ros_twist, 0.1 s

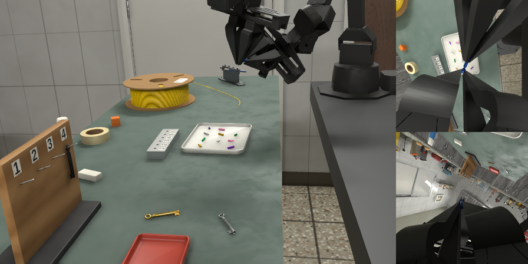R 343 -26 165, 55 84 0, -61 40 -68, 3. L 361 4 171, 24 -8 -97, -84 49 -25, 3. Camera 291 817 311, 18 -93 -33, -98 -17 -6

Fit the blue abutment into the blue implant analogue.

right_twist: {linear: {x: -0.003, y: 0.002, z: 0.004}, angular: {x: 0.00, y: 0.00, z: 0.00}}
right_gripper: {position: 0.000}
left_twist: {linear: {x: -0.003, y: -0.001, z: 0.007}, angular: {x: 0.18, y: -0.11, z: -0.18}}
left_gripper: {position: 0.000}
